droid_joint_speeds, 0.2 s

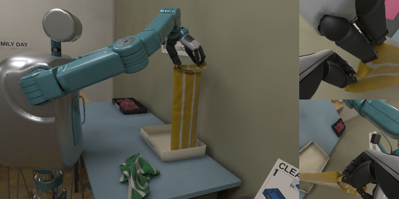R joints 117 11 -72 62 101 -75 -42, 563 19 467, 44 0 -90, 1 100 0, 0, tips 15 37 124, 22 50 125, 4 51 125. L joints 116 4 -69 38 82 -72 -42, 671 45 467, 49 20 -85, -38 93 0, 0, tips 16 -36 125, 22 -50 125, 4 -50 125. Torso joints 344. Base. Camera 276 -994 551, 16 96 -24, 99 -15 5

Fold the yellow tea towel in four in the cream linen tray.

[0.00, 0.00, 0.00, 0.00, 0.00, 0.00, 0.00, 1.00, 0.000, 0.000, 0.000, 0.000, 0.000, 0.000, 0.000, 0.000, 0.000, 0.00, 0.00, 0.00, 0.00, 0.00, 0.00, 0.00, 1.00, 0.000, 0.000, 0.000, 0.000, 0.000, 0.000, 0.000, 0.000, 0.000, 0.000, 0.000, 0.000, 0.00]
